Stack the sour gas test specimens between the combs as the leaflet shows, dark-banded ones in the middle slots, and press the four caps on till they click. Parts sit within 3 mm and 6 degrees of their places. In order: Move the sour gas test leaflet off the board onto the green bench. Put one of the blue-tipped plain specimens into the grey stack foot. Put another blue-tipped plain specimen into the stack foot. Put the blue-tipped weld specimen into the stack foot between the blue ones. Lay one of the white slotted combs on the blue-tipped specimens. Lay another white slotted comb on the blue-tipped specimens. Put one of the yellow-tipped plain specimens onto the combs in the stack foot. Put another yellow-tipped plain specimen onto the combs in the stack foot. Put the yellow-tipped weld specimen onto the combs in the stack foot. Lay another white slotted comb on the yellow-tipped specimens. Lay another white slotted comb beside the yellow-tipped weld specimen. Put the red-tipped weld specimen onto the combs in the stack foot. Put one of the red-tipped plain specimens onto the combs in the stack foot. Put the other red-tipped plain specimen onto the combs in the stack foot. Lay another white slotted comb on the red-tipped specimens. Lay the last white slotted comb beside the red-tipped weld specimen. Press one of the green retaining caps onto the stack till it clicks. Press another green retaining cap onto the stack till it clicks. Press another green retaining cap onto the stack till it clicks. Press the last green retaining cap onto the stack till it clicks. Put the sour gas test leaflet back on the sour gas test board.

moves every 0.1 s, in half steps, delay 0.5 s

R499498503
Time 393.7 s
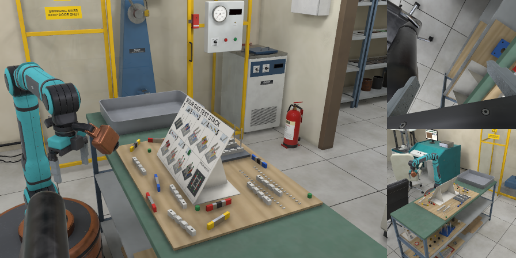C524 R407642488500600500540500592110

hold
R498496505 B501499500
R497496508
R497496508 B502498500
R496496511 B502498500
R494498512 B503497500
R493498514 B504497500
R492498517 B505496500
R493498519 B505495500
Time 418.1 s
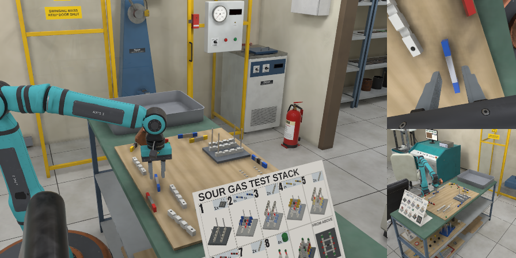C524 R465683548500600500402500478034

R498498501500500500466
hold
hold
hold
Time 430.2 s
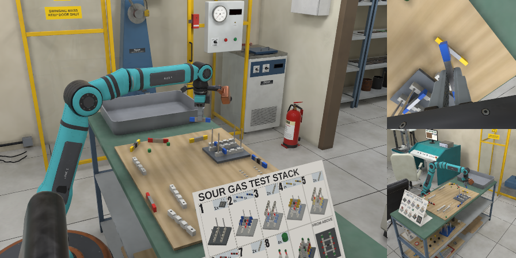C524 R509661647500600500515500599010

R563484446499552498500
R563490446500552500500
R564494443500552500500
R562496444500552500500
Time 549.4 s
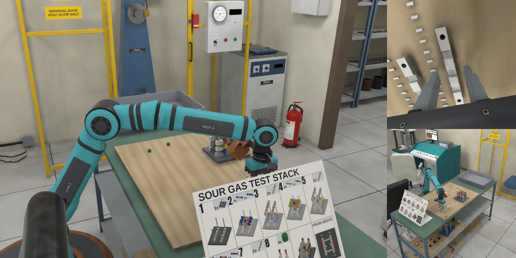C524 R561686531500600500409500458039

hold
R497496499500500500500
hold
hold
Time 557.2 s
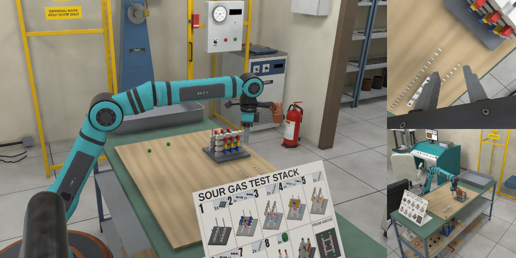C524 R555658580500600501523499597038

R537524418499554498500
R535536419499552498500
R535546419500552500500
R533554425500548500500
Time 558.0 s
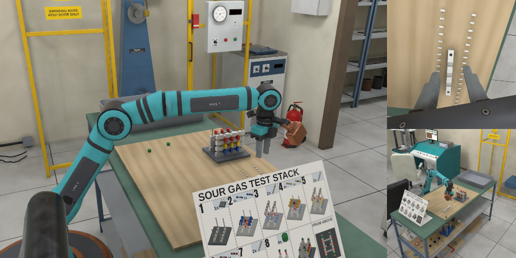C524 R567663555500600500573500568038

R499520494
hold
hold
R497498499
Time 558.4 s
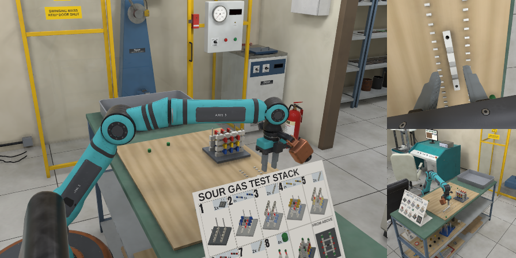C524 R572673545500600500587500550038

hold
hold
hold
hold
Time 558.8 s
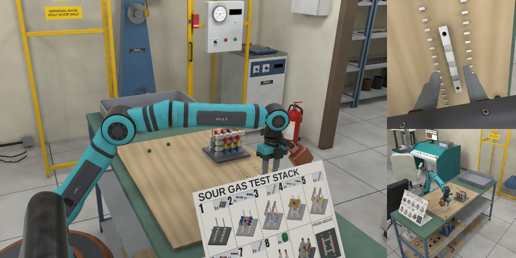C524 R572677544500600499588500547038

R496496497
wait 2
R497510499503500501500
R500526500
R500544500
R500552500
R497548499
R496538500
R497524499
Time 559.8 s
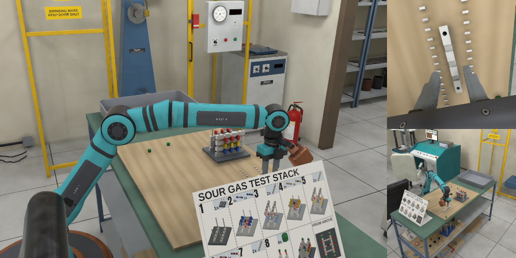C524 R572677544500600500588500547038

R497510499
hold
hold
R497496499500500500463
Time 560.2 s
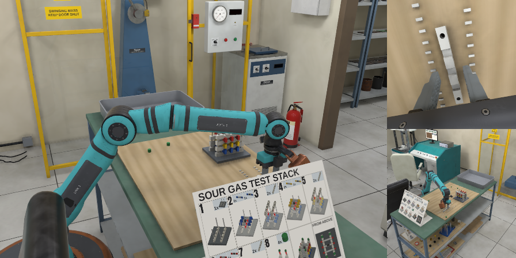C524 R573685544500600500588500547038

hold
hold
hold
R497494499
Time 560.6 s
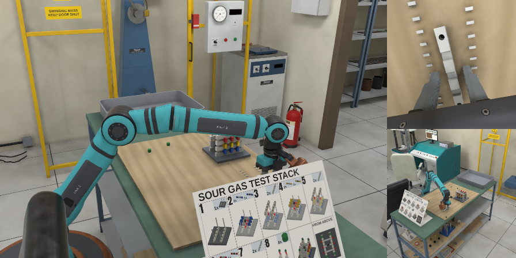C524 R573688544500600500588500547038

R497474499
R495450503
R489424514499492498500
R481410531499482498500
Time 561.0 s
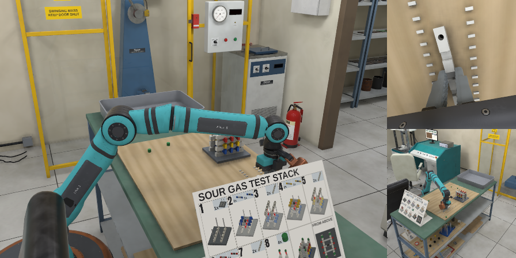C524 R573688544500600500588500547014

R472414553500470500500
R464424573500460500500
R458434584501454502500
R455438592502450499500
R451438594502448499500
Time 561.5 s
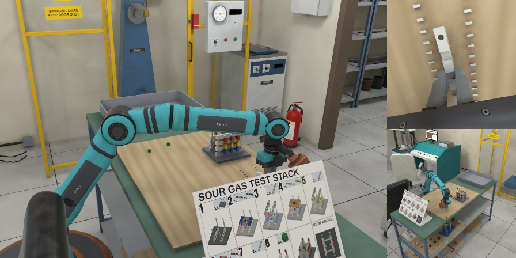C524 R572683544500600500588500548014

R450440595502448499500
R451442594500448500500
R451446594501448502500
R451450594500448500500
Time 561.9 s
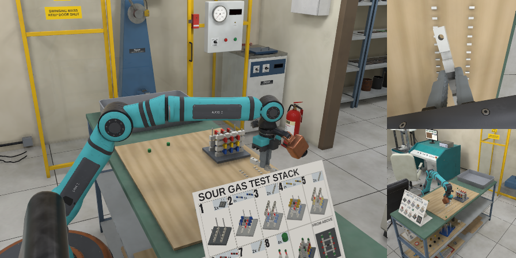C524 R568670554500600500577500564014

R451458594502446499500
R450466596502448499500
R451474594503448501500
R450482596501448502500
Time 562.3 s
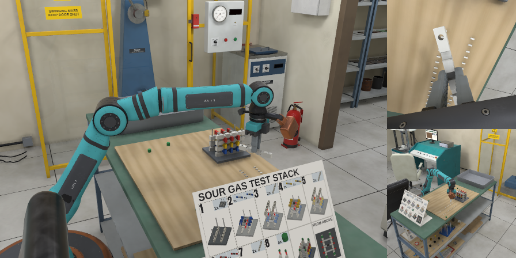C524 R560662569500600500556500583014

R451490594500448500500
R452494596500448500500
R450496595502448499500
R451496594502448499500
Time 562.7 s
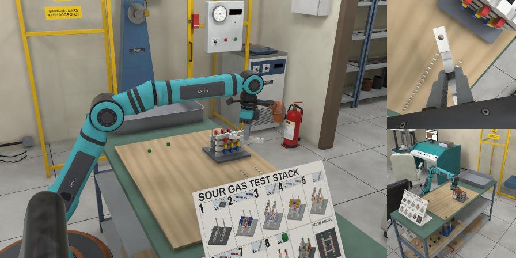C524 R553655584500600500530500595014

R451494594502448499500
R454494590501450502500
R459498581501454502500
R467506562501466502500
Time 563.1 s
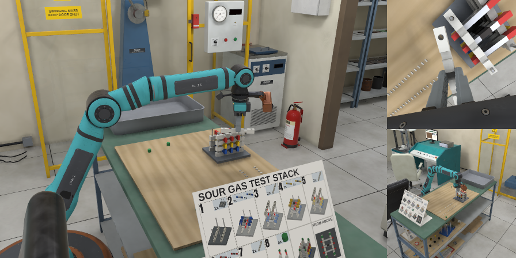C524 R546653599500600499502501600014

R477512540500478500500
R485510520502488499500
hold
hold
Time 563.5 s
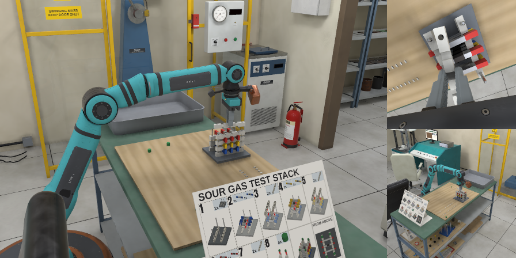C524 R539653613500600500474500597014

hold
hold
R498500501
R498504501499500498500
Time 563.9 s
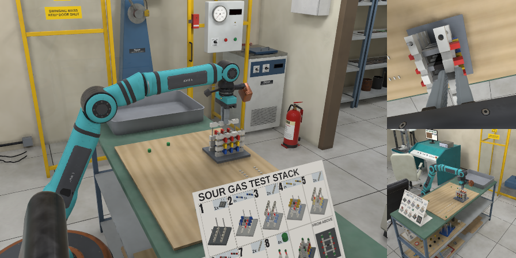C524 R535655622500600500459500591014

R498510501
R498516501
R498526501
R497534499
R497534499
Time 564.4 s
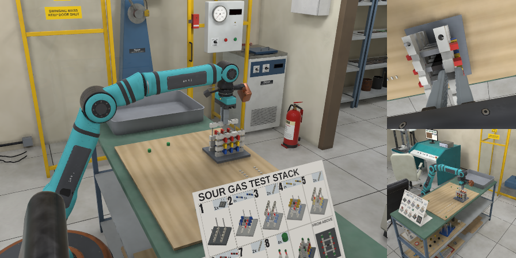C524 R535655622500600500458500591014

R497528499
R497518499
hold
hold
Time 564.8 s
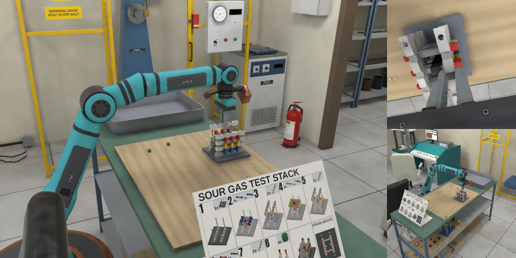C524 R535658622500600500458500591014

hold
R497496499
hold
hold
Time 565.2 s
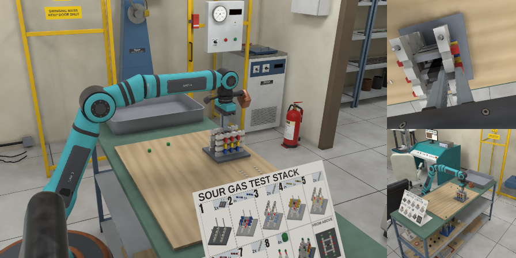C524 R535663622500600500458500591014

hold
R497498499500500500511
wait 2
R497496499
R497494499
R497480499
R496462500
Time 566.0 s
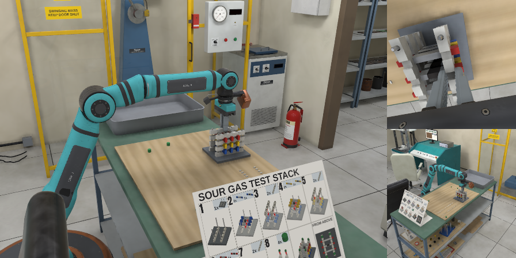C524 R535663622500600500458500591015

R481448502
R463444506500500500515
R433456514
R407472518
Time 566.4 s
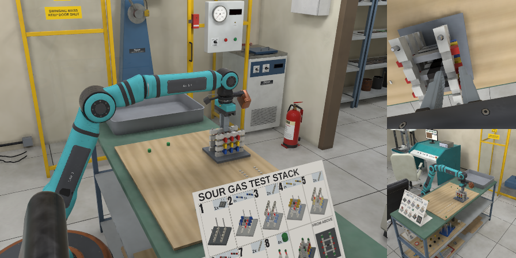C524 R535663622500600500458500591025

R381488523
R366500526
R359512529
R358524527
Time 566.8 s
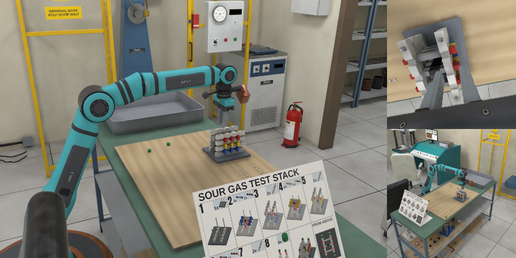C524 R532656623500600500458500591037

R358536527
R361546528
R364554527
R369562527
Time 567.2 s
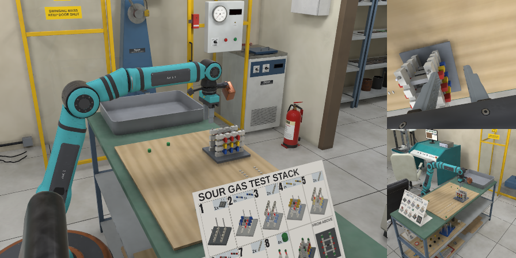C524 R514655627500600500458500591040

R382564522
R398562519
R425558514
R451554508
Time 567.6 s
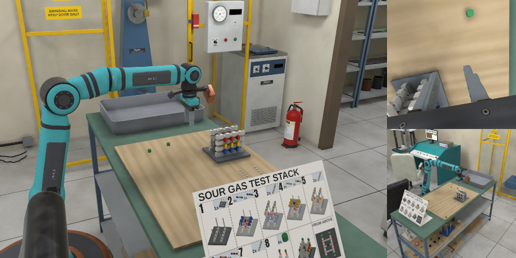C524 R493661631500600500458501591040

R473542504
hold
hold
hold
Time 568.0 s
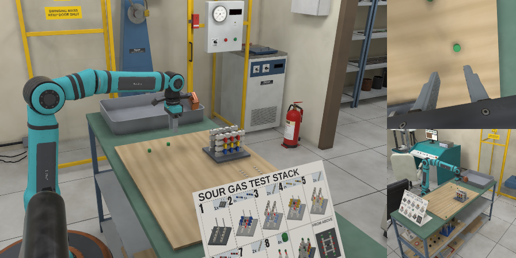C524 R475671635501600500458501591040

hold
R496512500
R494526501
R494544501
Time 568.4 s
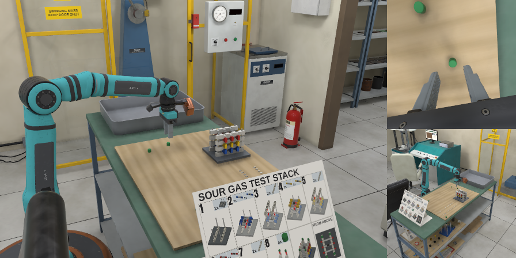C524 R471678636500600500458500591040

R496552500
R497548499
R497540499
R497524499
hold
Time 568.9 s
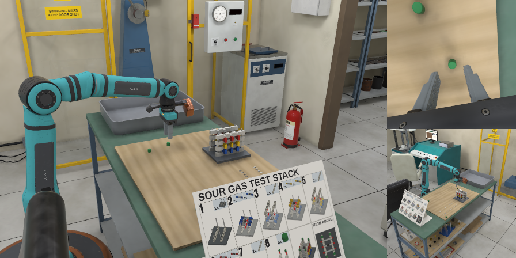C524 R470679636500600500458500591040

hold
hold
R497498499500500500461
hold
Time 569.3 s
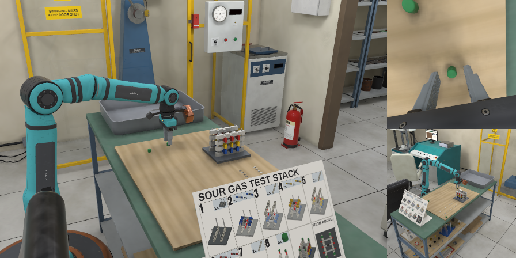C524 R470687636500600500458500591040

hold
hold
R498494501
R500476500
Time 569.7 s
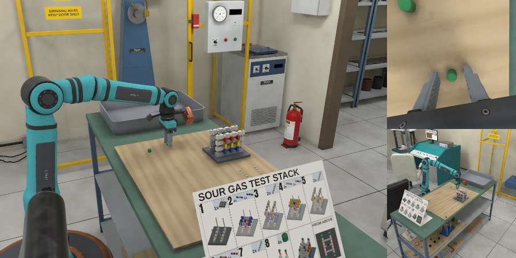C524 R470689636500600500458500591040

R502452499
R512426492
R529412486
R555410476
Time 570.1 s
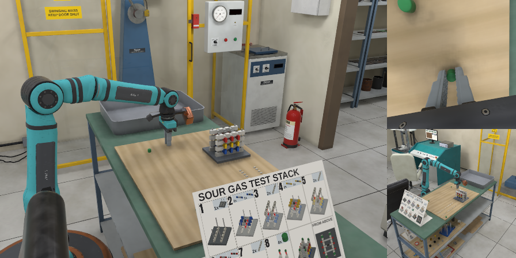C524 R470689636500600500458500591015

R579414467
R600418459
R609420455
R616424452
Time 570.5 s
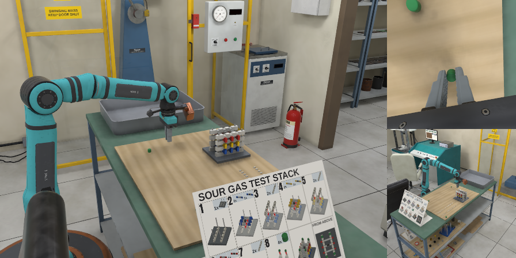C524 R471682636500600500458500591015

R620430450
R624438448
R626448447
R618462451
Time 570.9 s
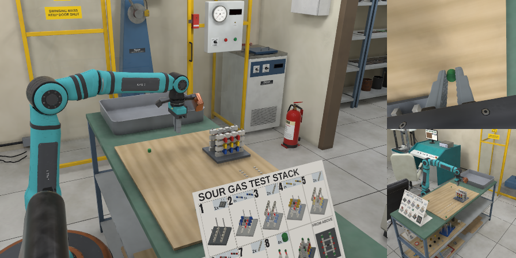C524 R483669631500600500458500591015

R607476454
R579492467
R550506479
R525508488
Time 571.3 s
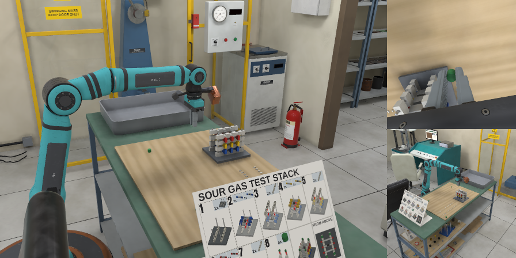C524 R503658624500600500458500591015

hold
R501500497
hold
hold
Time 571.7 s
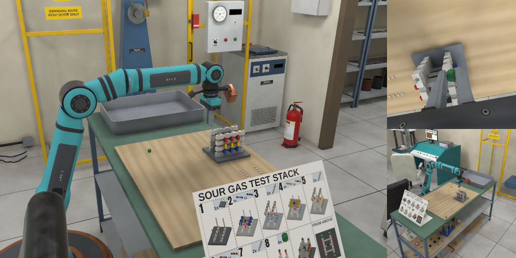C524 R519655617500600500458500591015

R497500499
R495502498
R495504498
R495506498
R497508499
R497510499
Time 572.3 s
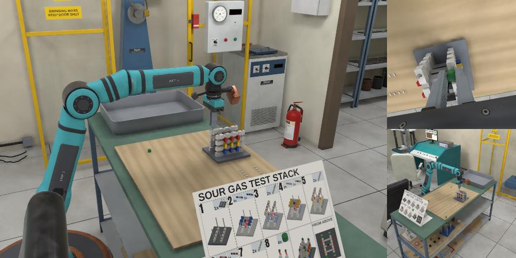C524 R521656616500600500458500591015

R497512499
R497512499
R497510499
R497510499
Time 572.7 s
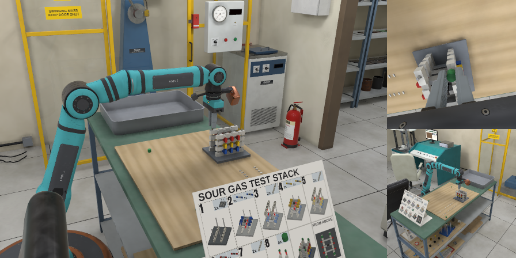C524 R521657616500600500458500591015

R497512499
hold
hold
R497504499
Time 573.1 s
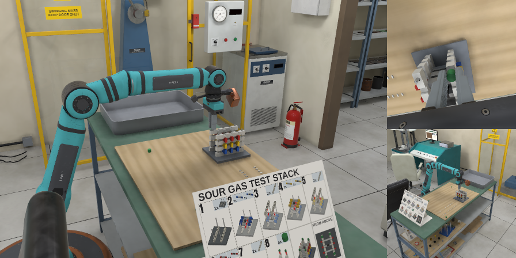C524 R521660616500600500458500591015

R497500499
R497498499
hold
hold
R497498499502500499512
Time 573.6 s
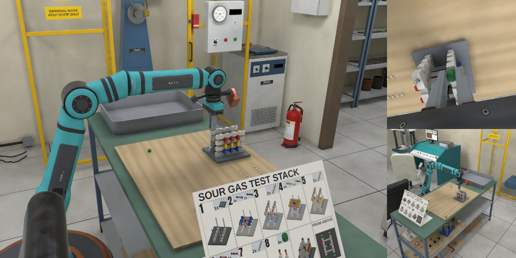C524 R521660616500600500458500591015

hold
hold
R497496499
R497494499
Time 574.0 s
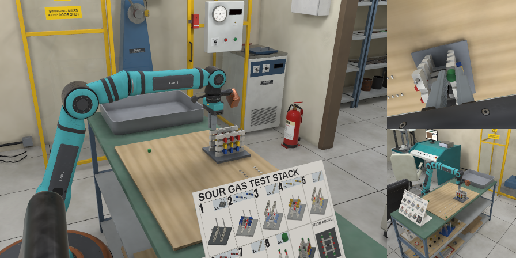C524 R521660616500600500458500591015

R497480499
R493464499
R478460500
R458468500
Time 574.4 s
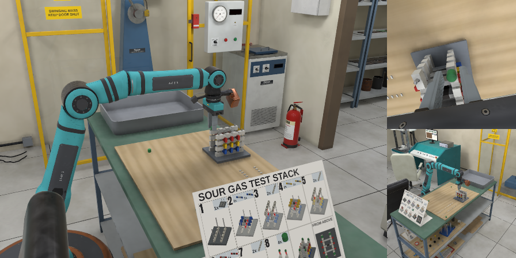C524 R521660616500600500458500591027

R424482503
R393496504500500500514
R367508503
R353518503
R349528503
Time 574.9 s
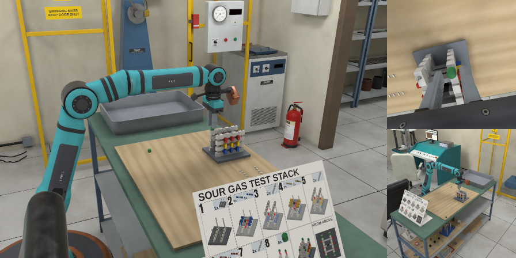C524 R520656616500600500458500591027

R349534503
R350542505
R351546504
R351550504
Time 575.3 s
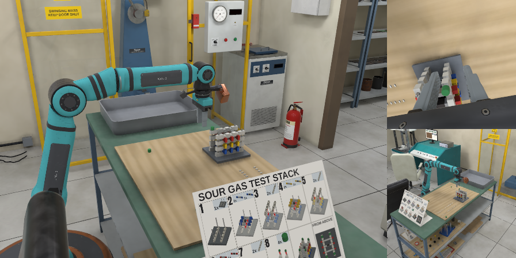C524 R507655617500600500458500591041

R353550503
R366550502
R384548502
R414548501
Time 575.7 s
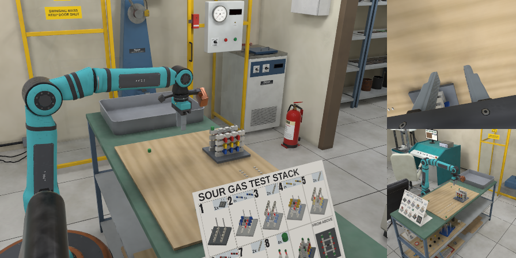C524 R483660617501600500458500591041

R445550501
R471538500
R487522500
hold
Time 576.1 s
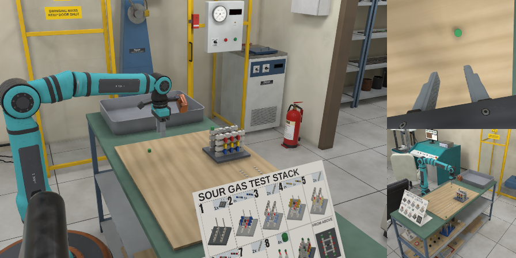C524 R461669618501600500458500591041

hold
hold
hold
R496512500
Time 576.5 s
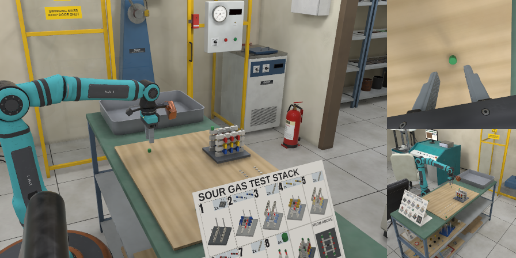C524 R450677618500600500458500591041

R496526502
R496544502
R496552502
R496550500
R496540500
